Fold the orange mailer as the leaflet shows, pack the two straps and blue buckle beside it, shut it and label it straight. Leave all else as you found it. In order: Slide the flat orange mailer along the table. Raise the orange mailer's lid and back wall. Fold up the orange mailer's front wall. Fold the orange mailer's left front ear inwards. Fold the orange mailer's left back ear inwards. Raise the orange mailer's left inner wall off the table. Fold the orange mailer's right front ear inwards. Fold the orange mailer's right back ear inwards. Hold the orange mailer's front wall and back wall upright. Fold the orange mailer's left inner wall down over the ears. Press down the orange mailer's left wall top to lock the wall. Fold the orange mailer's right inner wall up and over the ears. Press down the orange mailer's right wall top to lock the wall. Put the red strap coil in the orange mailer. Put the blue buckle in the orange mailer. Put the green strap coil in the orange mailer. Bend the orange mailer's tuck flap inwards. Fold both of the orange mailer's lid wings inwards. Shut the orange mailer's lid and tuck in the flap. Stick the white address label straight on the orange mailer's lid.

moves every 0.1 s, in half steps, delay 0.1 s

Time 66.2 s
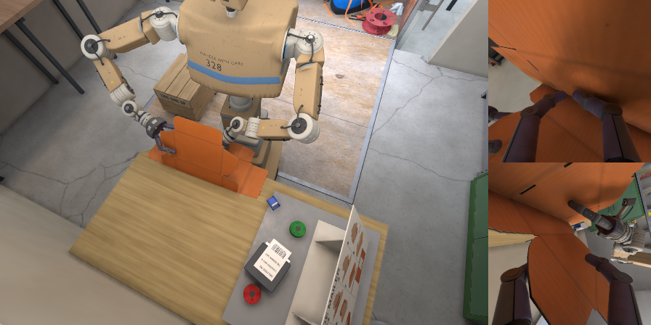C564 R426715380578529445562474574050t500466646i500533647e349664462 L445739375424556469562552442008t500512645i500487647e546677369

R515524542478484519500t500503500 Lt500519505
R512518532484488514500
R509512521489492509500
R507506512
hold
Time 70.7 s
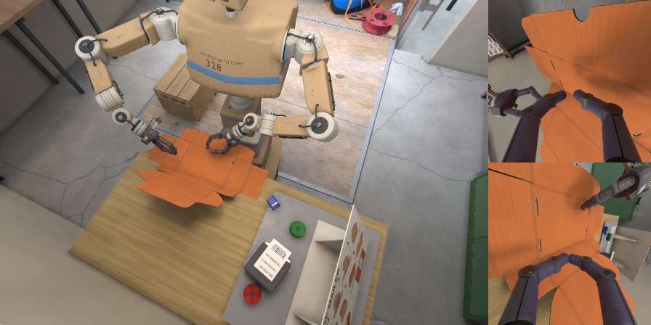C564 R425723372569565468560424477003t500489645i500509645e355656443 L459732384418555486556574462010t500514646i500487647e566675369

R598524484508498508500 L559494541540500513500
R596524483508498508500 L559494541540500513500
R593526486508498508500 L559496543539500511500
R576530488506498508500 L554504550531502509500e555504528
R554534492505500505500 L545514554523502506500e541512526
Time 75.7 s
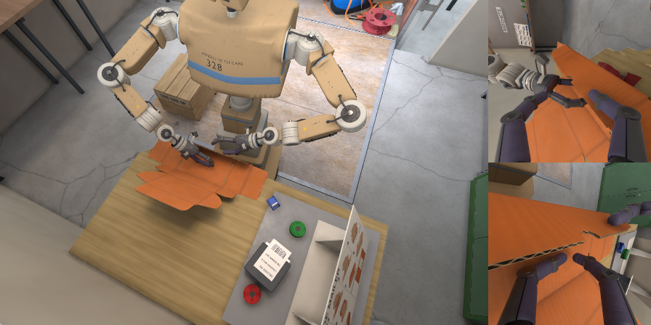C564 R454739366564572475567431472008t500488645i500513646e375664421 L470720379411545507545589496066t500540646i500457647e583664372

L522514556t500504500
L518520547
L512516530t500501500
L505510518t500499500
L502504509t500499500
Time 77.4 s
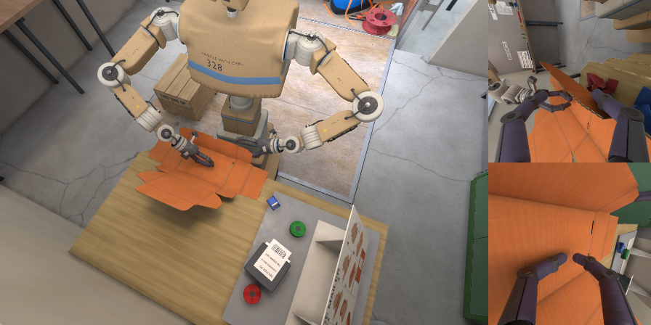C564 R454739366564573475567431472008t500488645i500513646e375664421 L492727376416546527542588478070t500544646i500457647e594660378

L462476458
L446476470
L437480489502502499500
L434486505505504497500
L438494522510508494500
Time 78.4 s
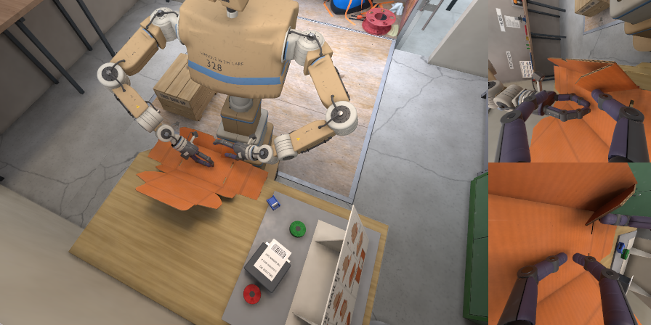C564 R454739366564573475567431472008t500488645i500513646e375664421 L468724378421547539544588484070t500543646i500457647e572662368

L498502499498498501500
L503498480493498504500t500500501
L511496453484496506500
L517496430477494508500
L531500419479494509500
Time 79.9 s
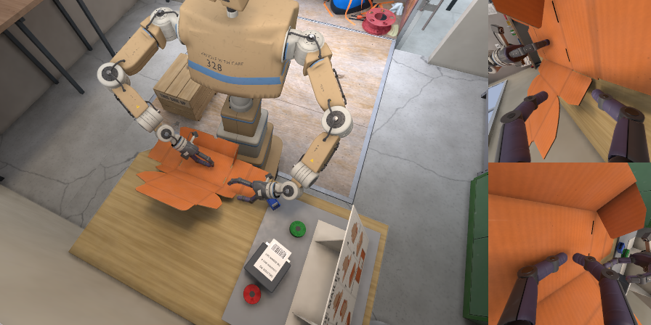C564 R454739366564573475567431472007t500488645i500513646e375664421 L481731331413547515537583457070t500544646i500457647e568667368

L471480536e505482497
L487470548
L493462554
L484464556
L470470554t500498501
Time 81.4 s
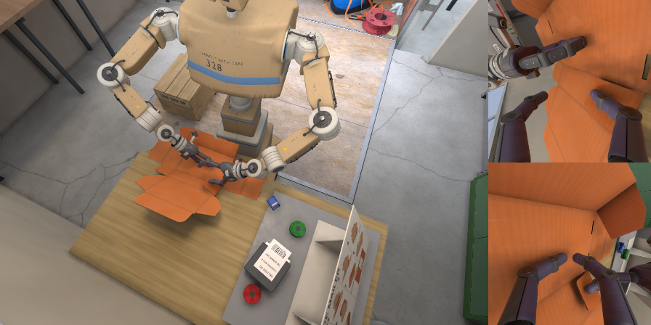C564 R454739366564572475567431472007t500488645i500513646e375664421 L455725350413547514537582457067t500541646i500457647e561665366

L551494539518504497500t500502500
L561492548520506495500t500502499
L553494542518504497500t500502499
L534494528513504497500t500501500
Rt500477506 L517496515
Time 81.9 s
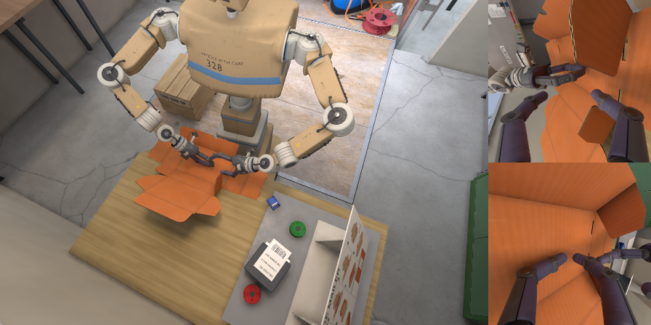C564 R454739366564573475567431472008t500488645i500513646e375664421 L468724360415547524539587469070t500543645i500457647e573662368

L505498505
hold
hold
hold
hold
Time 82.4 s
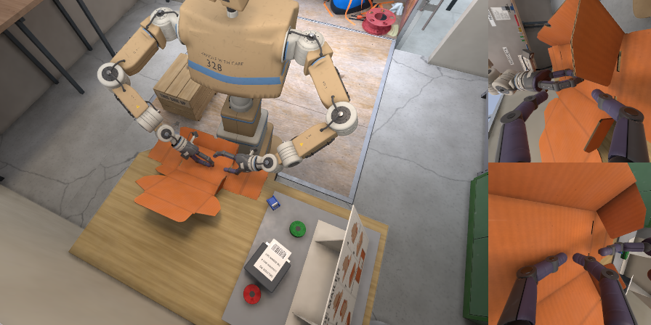C564 R454739366564573475567431472008t500488645i500513646e375664421 L469724361415547526539587470070t500544646i500457647e573662368

L513496497t500492500i500508500
L531498492t500488500i500512500
L558500485t500488500i500512500
L580500481t500488500i500512500
L591502478t500488500i500512500
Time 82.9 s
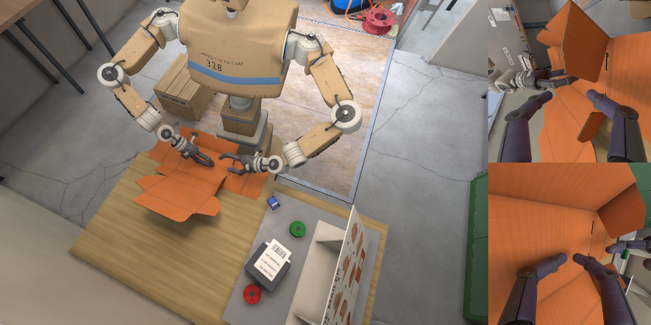C564 R454739366564572475567431472008t500488645i500513646e375664421 L479724358415547526539587470048t500532646i500468647e581661371

L596506477502496501500t500488500i500512500e550492522
L597514481506488502500t500488500i500512500e556500530
L596522489509480505500t500499500i500503500e562514540
Rt500477507 L595532495512472510500t500491497i500513496e560528546
L594540497515468513500t500496500i500505500
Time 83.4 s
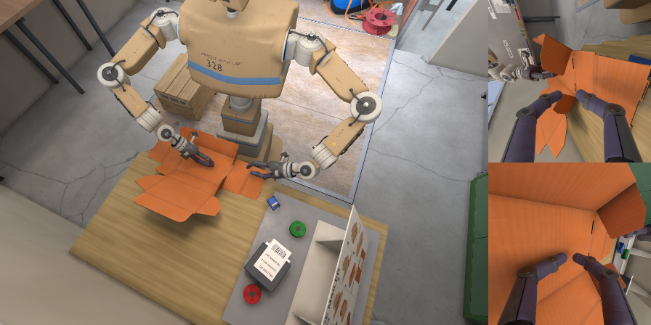C564 R454739366564573475567431472008t500488645i500513646e375664421 L506729353411543518539589479020t500518646i500481647e598662381

L587546499515468513500t500490497i500513495
L577552499515472514500t500482492i500525487
L551562502511480511500t500497499i500505498
L523570508507488506500t500492497i500512495
L489562516t500506503i500492505
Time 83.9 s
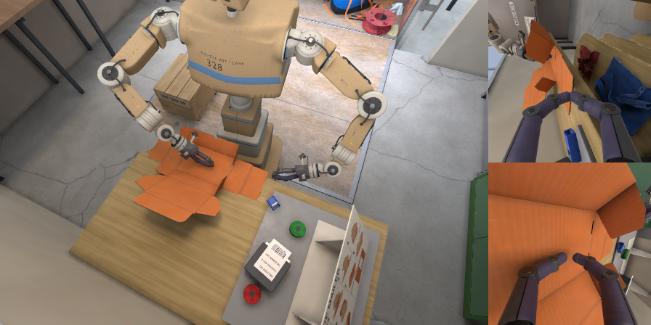C564 R454739366564573475567431472008t500488646i500513646e374664421 L525744352405532500532595499000t500508643i500495642e603676390

Rt500477505 L467546520
L455520519500498500500
L453492518
L468466512
L480448505i500498500
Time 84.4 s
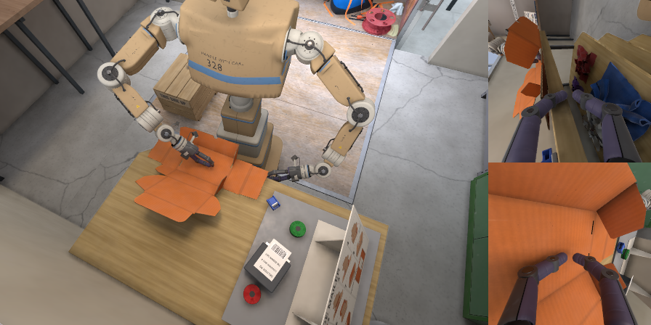C564 R454739366564573475567431472007t500489645i500513646e375664421 L516751356405531499531595501008t500513646i500488646e600679389

L482434499499500498500
L478426496500500494500e517446492
L473424501501502488500
Rt500477505 L464420509500502484500i500498501
L458424517499500481500i500497501
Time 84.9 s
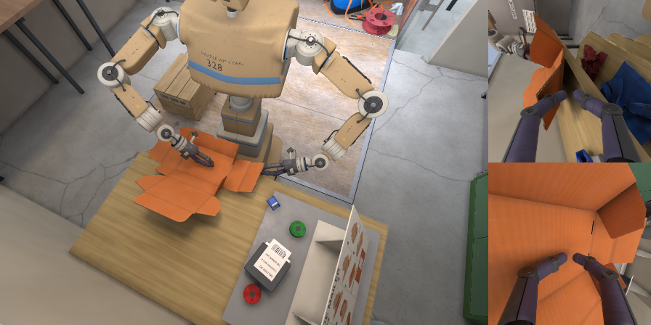C564 R454739366564573475567431472007t500488645i500513646e375664421 L510733356407537499537593501009t500513646i500488646e606665389

L450428523500502479500
L442436530500506477500
L435444534499510475500
L430456535497514472500
L428466536498518470500e420450436
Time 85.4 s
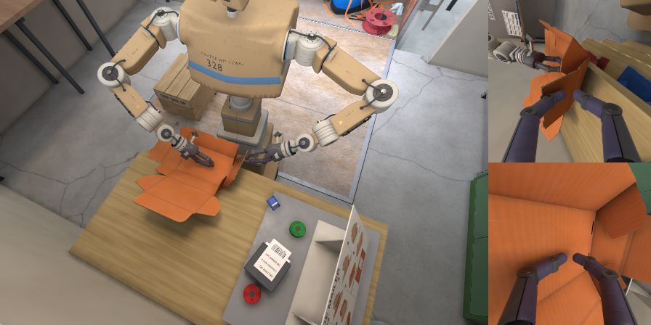C564 R454739366564573475567431472008t500488645i500513646e375664421 L495716363417556502556583498010t500513646i500487647e599655381

Re505506497 L427476538499514473500e407450439
L430486535499508475500
L447494527497504481500
L464494517497502487500
L483498510
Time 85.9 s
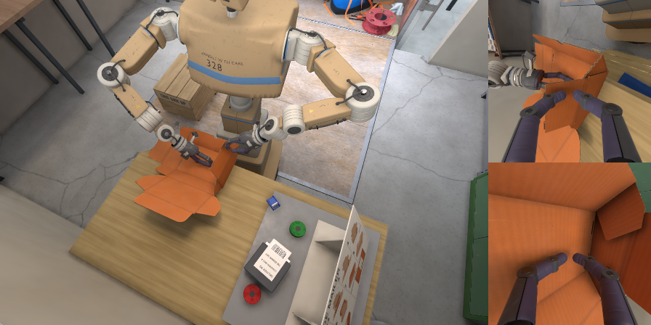C564 R454739366564572475567431472007t500488645i500513646e375664421 L479713371432573508572568491010t500513646i500487646e578645369

L495498505
Rt500477506 L499498502500500500500
Li500499501
L499498502
L504498507
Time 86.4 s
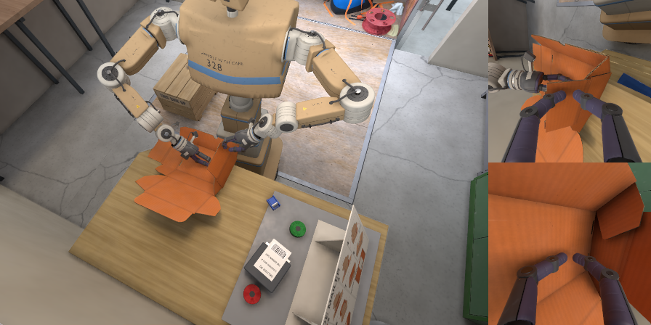C564 R454739366564573475567431472008t500488645i500513646e375664421 L478713371433574508574567490010t500513646i500487647e577644369

L510496517
L517494528
L520494533498502499500
L504496532495510496500
L480498521491518493500
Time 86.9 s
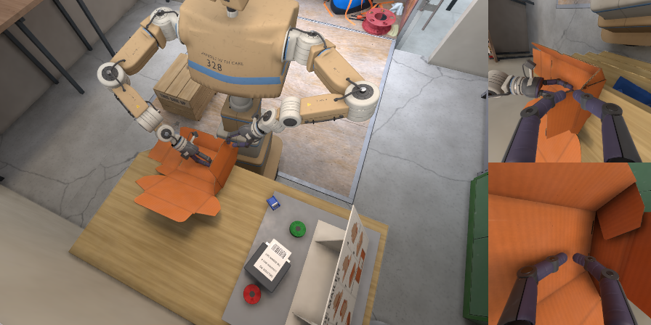C564 R454739366564573475567431472008t500488645i500513646e375664421 L481712378434575509574566487010t500513646i500486647e580644370

R496512507 L457500511488524490500i500500499
R496510507 L444504501487526488500e414474480
R496500507 L446510487491522489500
R496486507 L451516476495516488500
R493474510 L457522467499508489500
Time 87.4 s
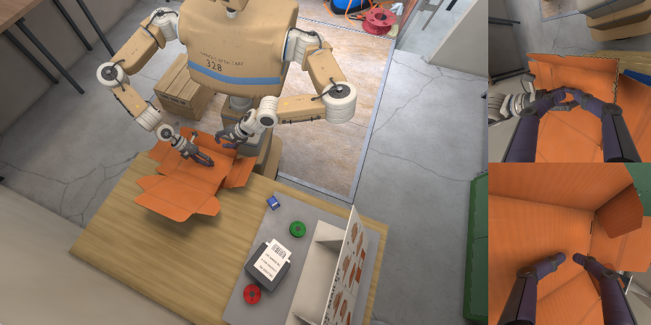C564 R454737366564573476567431472018t500478648i500513646e374663421 L467716375446583516575556465010t500513646i500486646e559639366

R484466514498500499500t500486503 L462524465501504490500
R464466523493500494500t500494501 L464526473501502490500i500501500
R443468534487500488500t500508499 L459528484499500487500
R421476545481500484500t500516496e426502587 L457528498497498487500
R406480553478502481500t500516496e424504608 L455530506495498488500
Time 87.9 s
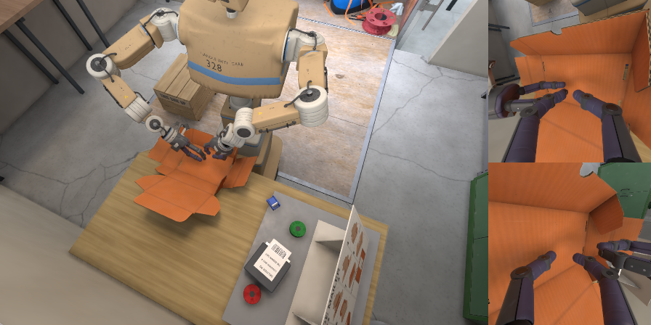C564 R439729374570564467560423479017t500479648i500513646e360661435 L455724370456588517581547465010t500513646i500487646e540642366

R406484555478502481500t500511497 L456530509493500488500
R406484555478500483500 L461532506495500488500
R409488560481500486500 L465532505496500491500
R418494562487500488500 L474536505496500493500
R435500561 L486536504
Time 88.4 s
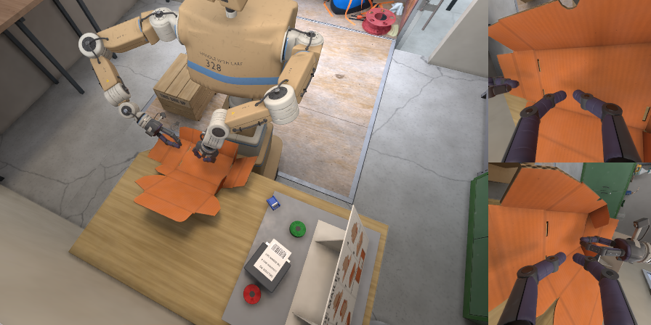C564 R416726388577548457550414492010t500486646i500513646e347662466 L446733371464592514585538463009t500513646i500487646e522646371

R454502554497500497500 L495534503
R474502534 L499530502
R489500516 L501522502
R498500506 L502514501
L501512502t500503502
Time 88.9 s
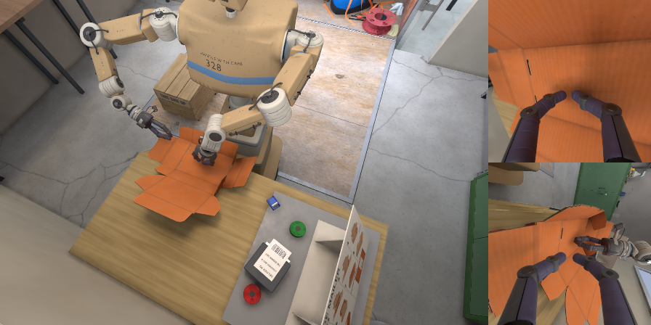C564 R408727396577547457549413493010t500486646i500513646e346661475 L445740371465593513585538463005t500509644i500487646e520651372

L499510504t500506503
L499508504500500500500t500508504
Lt500509504
Lt500510505
R503496503t500494500i500506500 Lt500511505
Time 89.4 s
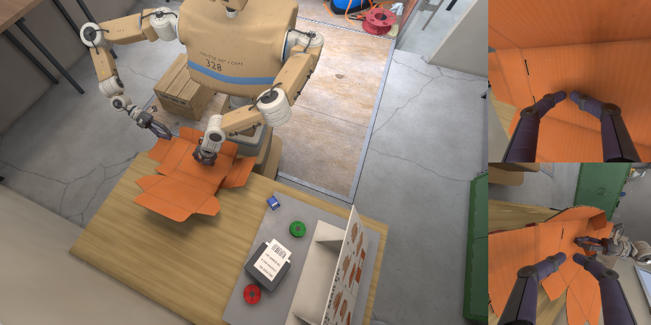C564 R408727396577547457549413493010t500486646i500513646e346661474 L445740371465593513585537463004t500508643i500487646e519651372

R508498515502500501500t500482500i500518500 Lt500513506
R516502531504502499500t500471500i500529500 Lt500514506
R526508555507502496500i500525500 Lt500514506
R537510568508502494500 Lt500515506
R550508553507502496500 Lt500516506
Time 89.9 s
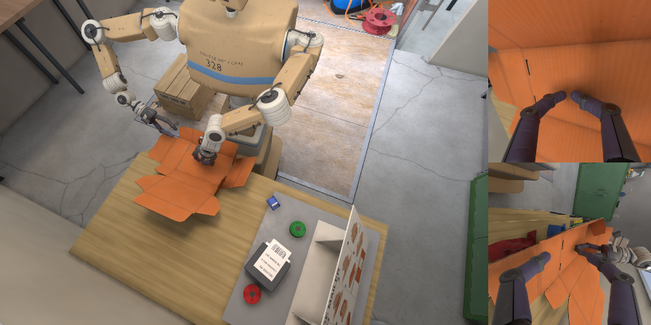C564 R415729409578547458546412487067t500457646i500541647e346660481 L445740371465593513585537463006t500510644i500487646e519651372

R555502528i500503500 Lt500517506
R547494496502500499500 Lt500517506
R535484470e499504465 Lt500518506
R517474455e499494458
R506466448 Lt500519506
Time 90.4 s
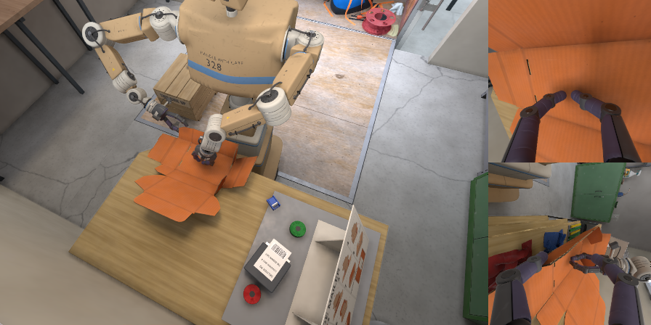C564 R424727405578547458545412486070t500456646i500543647e346661475 L445740371465593513585537463006t500510645i500487646e519651372

R513466446 Lt500520506
R527470447500500500500
R543476452504498499500 Lt500521506
R556486462509494496500t500503500
R563500476512492493500
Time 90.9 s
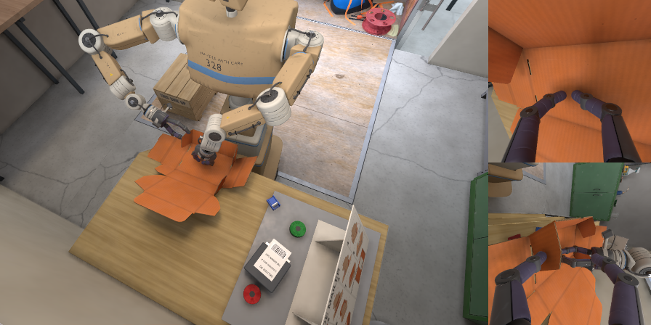C564 R432721392579547462544412483071t500455646i500543647e348661461 L445739371465593513585538463007t500511645i500487646e519651372

R563510489512490493500
R556514501509494496500t500503499
R543514508504498499500
R526510509 Lt500521506
R509504505
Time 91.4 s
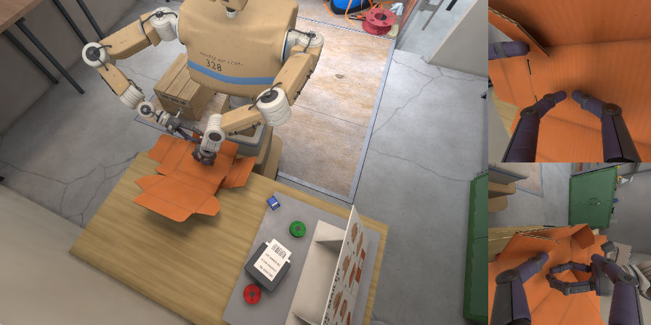C564 R444724391583547470543412479067t500459645i500543647e352666450 L445739371465593513585538463007t500511645i500487646e519651372

R490498491495502503500t500499500
R471496477488504505500t500498501
R448496465481504507500
R429498457478506511500t500498501e491486518
R412500465481506509500e489484524
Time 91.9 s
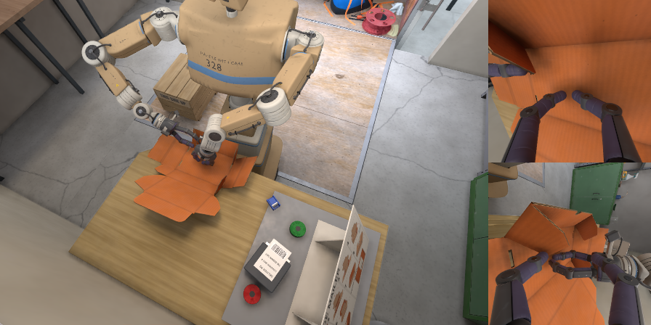C564 R433724384579547461547412489069t500457646i500543647e351664454 L445739371465593513585538463008t500512645i500487646e519651373

R406504480488504505500
R399508491493502502500 Lt500521506
R402510495497502503500
R410514481494502507500
R428516459488502507500
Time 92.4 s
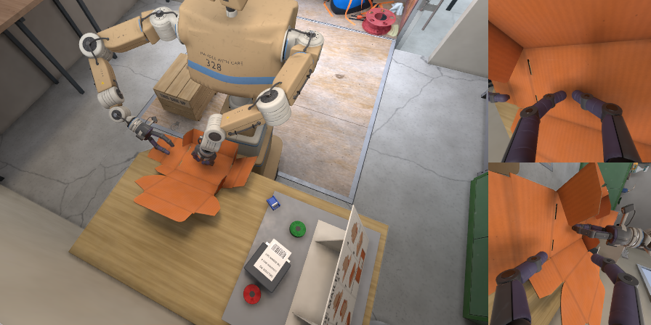C564 R406727379576547455550414495070t500456646i500543647e349662460 L444739371465593513585538463008t500512645i500487646e519651372

R450516440485504510500
R470516429482506514500
R502510440487506511500
R530500461492504506500
R542486483
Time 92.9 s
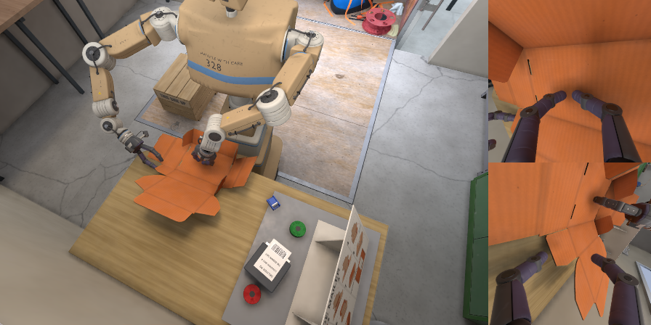C564 R401731363571547447557418504070t500456646i500543647e352666451 L445739371465593513585538463008t500512645i500487646e519651372

R543472508e496482501
R544462522e489476516
R544456529
R552460521
R560470506t500502499
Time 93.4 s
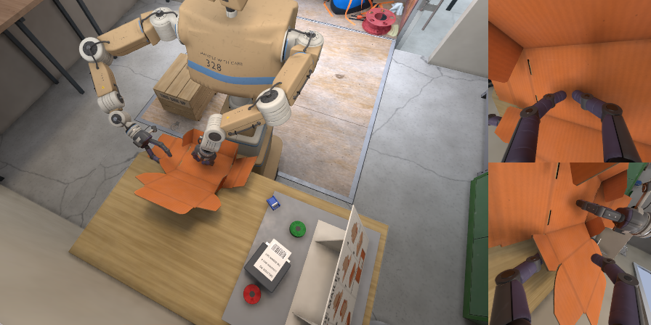C564 R413722368570547446558418503072t500454646i500543647e350662454 L444739371465593513585538463008t500512645i500487646e519651372

R565484491t500503499
R564496478
R557510466t500504500 Lt500520506
R546520463
R534520468
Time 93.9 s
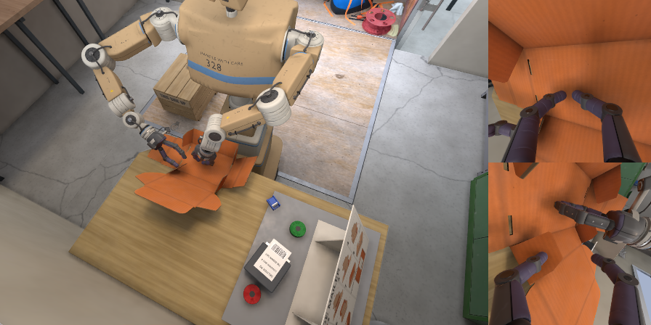C564 R428723361570547447557418504068t500458646i500543647e355665444 L445739371465593513585538463008t500512645i500487646e519651372

R522516475
R510508488
R503502505500500500500t500499500
R498498529505498495500e490488514
R496494553512498493500t500498500e482486526
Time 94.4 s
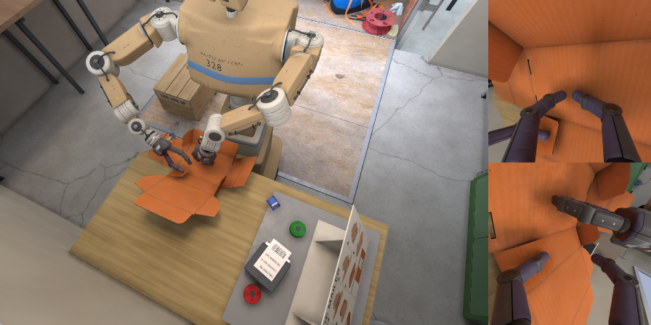C564 R431725360571547448556417503067t500459646i500543647e357666442 L445739371465593513585538463008t500512645i500487646e519651373

R491492576515496490500
R482492586518494488500t500498501
R460490582515496490500
R441492571513498491500t500499500
R437498549518502486500
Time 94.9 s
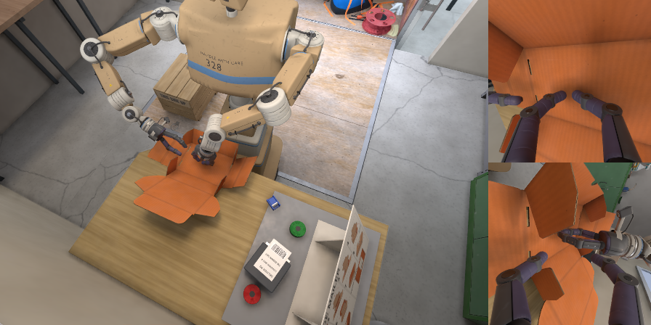C564 R422724381577547456548413492070t500456646i500543647e349663459 L445739371465593513585538463008t500512645i500487646e519651373

R444506528529508479500
R461516506546516469500
R477522492563520459500
R486526484572522456500
R490526483576522457500e521530456
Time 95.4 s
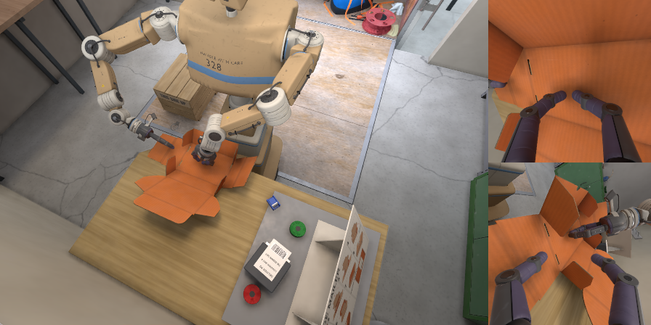C564 R411730382586539466511422438070t500456646i500543647e350667458 L445739371465593513585538463008t500512645i500487646e519651372

R490526485578520457500e525532455
R490526485577518461500
R492526485579518464500
R494522486571514470500
R495516488554510476500
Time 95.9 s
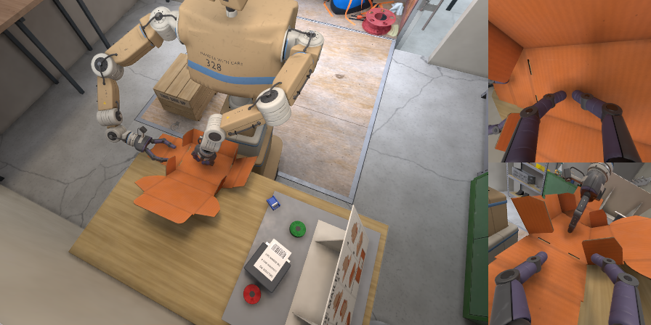C564 R408736378593529477481483403070t500456646i500543647e359677445 L445739371465593513585538463008t500512645i500487646e519651372

R498508493533506486500
R501504498516504494500
hold
Lt500519506
hold
R502496501500500500500i500501500
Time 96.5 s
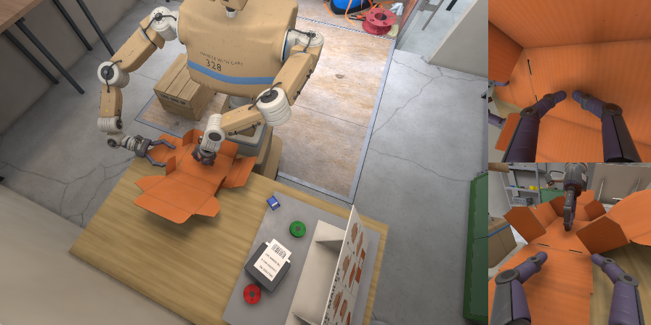C564 R408738378594527478478495402070t500456646i500543647e362679441 L445739371465593513585538463008t500512645i500487646e519651372

Rt500491501i500510501
Rt500471498i500530498
Rt500454489i500548489
Rt500453481i500549482
Ri500534482
Rt500485489
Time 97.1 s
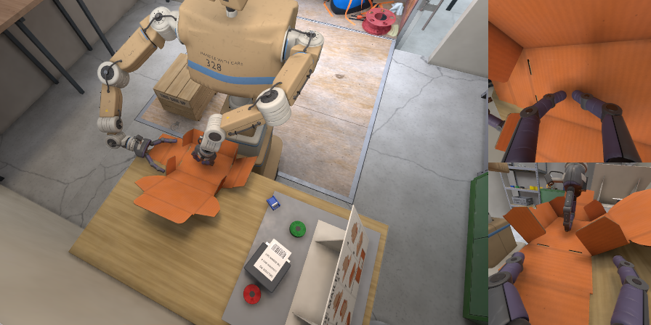C564 R408738378594527478478495402126t500407634i500592636e362679441 L445739371465593513585538463008t500512645i500487646e519651372

Ri500506495
hold
Rt500500498
R504500499
R511502497
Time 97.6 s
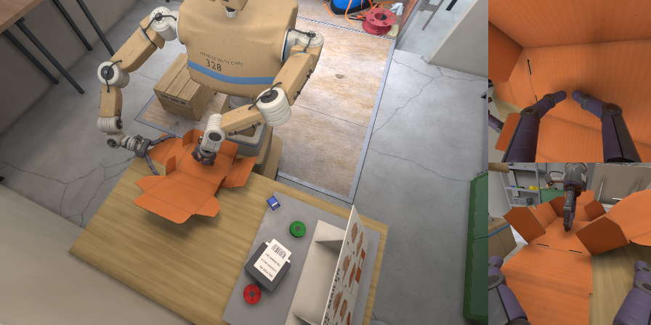C564 R408738377594527478478495402126t500399627i500602628e362679441 L445739371465593513585538463008t500512645i500487646e519651372

R521506493
R532510488
R539510486
R542506485
R537502485
